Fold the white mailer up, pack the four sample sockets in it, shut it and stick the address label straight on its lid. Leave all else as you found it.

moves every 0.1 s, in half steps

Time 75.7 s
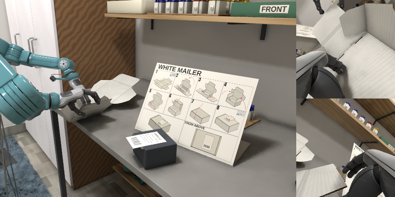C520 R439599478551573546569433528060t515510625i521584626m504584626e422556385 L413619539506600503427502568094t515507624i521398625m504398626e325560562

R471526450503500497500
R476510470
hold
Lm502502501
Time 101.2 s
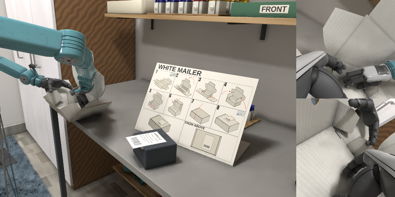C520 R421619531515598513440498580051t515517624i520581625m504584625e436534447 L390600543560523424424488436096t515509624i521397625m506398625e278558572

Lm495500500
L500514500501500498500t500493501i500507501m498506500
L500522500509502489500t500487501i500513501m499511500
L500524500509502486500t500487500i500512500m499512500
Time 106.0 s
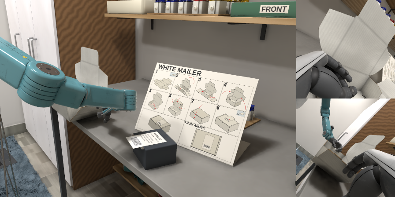C520 R451602479472585545455447572060t515510625i521584626m504584625e432549397 L394603544564520426423511437009t519465624i521438626m505444623e283565567

R471470541511498506500e498504499
R467474543511500506500
R465480546509500508500
R464486548508500506500e491520511
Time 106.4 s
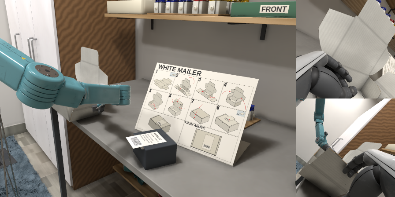C520 R445595487468580552458439568061t515510625i521584626m504586625e431550396 L394603544564520426423511437010t519465624i521438626m505444623e283565568

R462490549508500506500e489526514
R465486549506500505500e493520512
R466486547505500504500m500499501e499512514
R468486551500500500500e503504518
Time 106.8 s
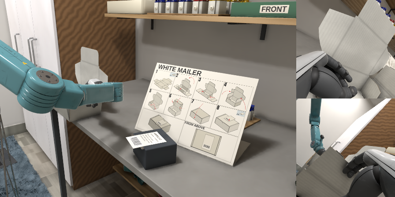C520 R437593497466577555460436565060t515510624i521584626m504584626e430554399 L394603544564520426423511437010t519465624i521438626m505444623e283565567

R468488554497500497500e506500521
R468492554491500495500
R468498554489500494500m500501499
R468506554485500490500
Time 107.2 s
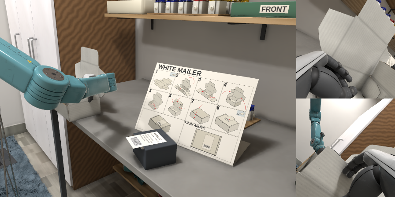C520 R430591508469581550457441569059t515509624i521583626m504584625e431554404 L394603544564520426423511437010t519465624i521438626m505444623e283565568

R470516553480500489500i500502500
R475526549474500484500
R481536542471500482500i501503500
R492536532468500479500i501503500e522464552
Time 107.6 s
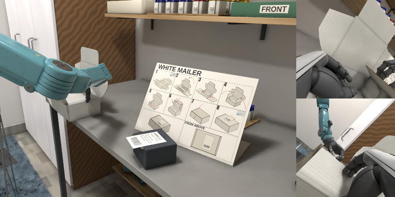C520 R425597516479592533451460578060t515509624i521584625m504585625e434551414 L394603544564520426423511437010t519465624i521438626m505444623e283565567

R499536523465498479500
R508528519467494478500i500502500
R512526520468490479500i499500500
R515526523469488477500i499499500
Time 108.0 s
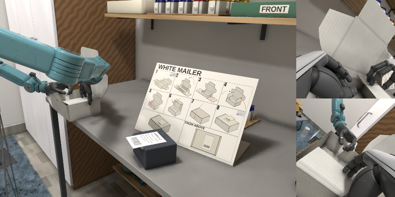C520 R427603519493599511443487581061t515509624i521586625m504585625e438544426 L394603544564520426423511437010t519465624i521438626m505444623e283565567

R513530521472488474500
R510542519480490471500
R509550515490492468500m499499501
R504538508497494479500
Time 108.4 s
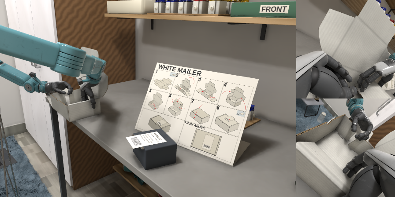C520 R429611522513599499437509577061t515509624i521585625m504585625e436542437 L394603544564520426423511437010t519465624i521438626m505444623e283565567

R502516504499498492500
hold
Ri500499500
R503502503
R503506503t500505500i501500500
R503516503
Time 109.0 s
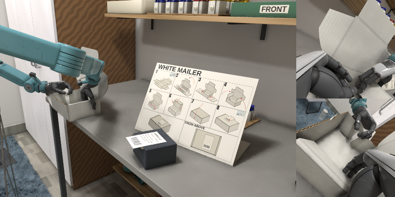C520 R429612522515599499437510577059t515510625i521585625m504584626e436542438 L394603544564520426423511437010t519465624i521438626m505444623e283565567

R503522500m501500500
R504522498t500504500
R505520497t500504500i499500500
R505518497t500504500e499500502 L498522506496500505500
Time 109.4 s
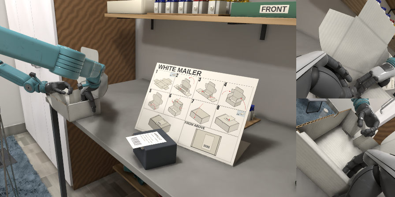C520 R430616521514599499437510577054t515516625i521585625m504584626e435544438 L394603544564520426423511437010t519465624i521438626m505444623e283565567

R507514498t500504500
R507510498
R505510497t500503500 L501522506
R508506496t500503500
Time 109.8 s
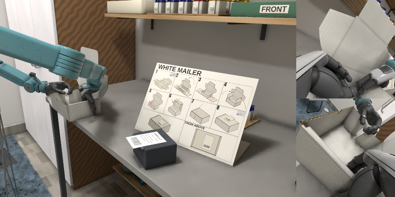C520 R430618520514599499437510577051t515519625i521585625m504585626e435544437 L394603544564520426423511437010t519465624i521438626m505444623e283565568

R508504496t500503500
R507502498t500503500
R505502497t500503500 L499514504497500503500
R507502495t500503500 L500500503
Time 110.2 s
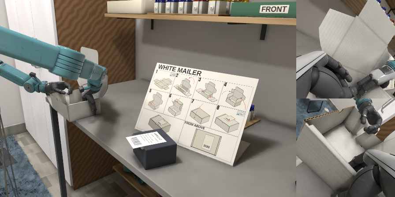C520 R431618519514599499437510577048t516523625i521586625m504585626e435544437 L394603544564520426423511437010t518466624i521438626m505443623e283565568

Rt500503500 L500486503503502500500
R505502497t499503500i501500500 L498478506509506495500m499496502
Rt499503500 L497472510516510490500t499502501i500499500m500498501
Rt500503500 L490478515522516489500
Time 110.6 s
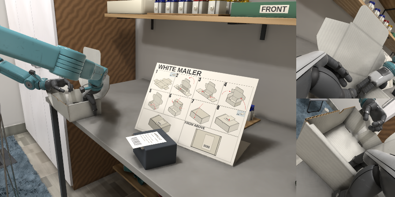C520 R432618518514599499437510577045t515526625i521586625m504585626e436544436 L394599545562524425421518441016t516468624i521438626m504438625e282562570

Rt500500499i500499500 L488484518527518489500
Rt501515496i499488500m500494499 L486486520530520488500
Rt503530488i499477497m500488497 L486486517531520487500
Rt505539481i499471494m500484496 L486486520531520487500
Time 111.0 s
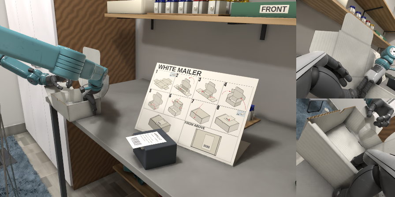C520 R432618518514599499437510577028t516536622i521578625m505579625e436544436 L391596549554535423417536458017t515470625i521437626m504437625e284555575

R500500500505500504500t504529485m500490498 L488488518530520488500
R501498498514498511500t503528486i500475493m500489498 L488490518530520488500
R503498497522496518500t501517493i500480494m500492499 L487492515530520488500
R504498495525496520500i500479493m500491498 L490494515530518486500
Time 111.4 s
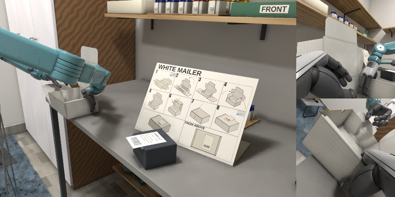C520 R432617518507599508436498576004t517551617i521569624m504570623e435547432 L387595553547547425416550479017t515470625i521437626m504437625e285550578

R504500495520498516500t502518491i499477492m500490497 L490496515530518486500
R504500498511500509500t502520490i499476492m500489497 L490496515530520488500
Ri499477492m500488496 L492496516530520488500
L493500515530520489500
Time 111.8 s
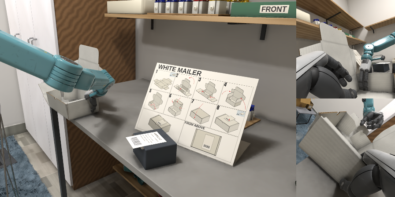C520 R433617518499599517436486575003t516550619i522567624m504569624e434550429 L385594556542559431420560503017t515470625i521437626m504437625e287547580

R497500500 L493500512530520489500
L491500514531520487500
Rt502521488m500487494 L491500514531518487500
L491502514530518488500
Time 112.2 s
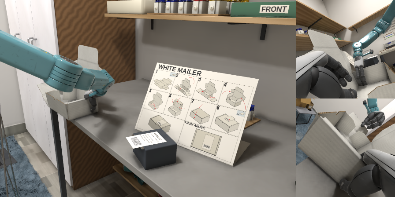C520 R432617518499599517436487575003t516550619i522567624m504569624e434550429 L383595559539570440428564527017t515470625i521437626m504437625e290544581

L491502514530520488500
L491502514530520489500
Rt502520489i498477490 L491500514530518489500
L491500514531518487500
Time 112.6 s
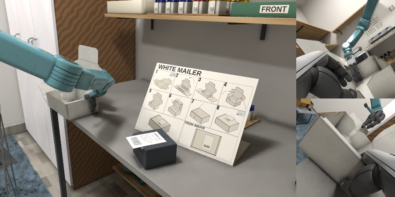C520 R432617518499599517436487575003t516550619i521567624m504569624e434550429 L382595563538579451439561550017t515470625i521437626m504437625e291541582

L494500511524516489500
hold
Rt502519490m501487494
hold
